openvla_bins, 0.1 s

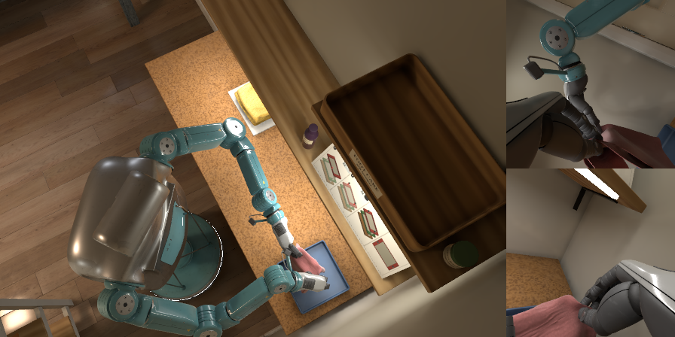R 222 379 1465, 25 13 96, 93 25 -28, 0, tips 16 42 122, 20 56 125, 4 57 124. L 151 301 1492, 53 68 50, -20 -47 86, 0, tips 13 -40 125, 20 -50 126, 4 -51 126. Base. Camera 1698, -1 -30 -95

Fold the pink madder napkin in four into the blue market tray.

132 130 129 132 134 131 0 128 128 128 128 128 128 128 128 128 133 129 129 132 134 130 0 128 128 128 128 128 128 128 128 128 128 128 128
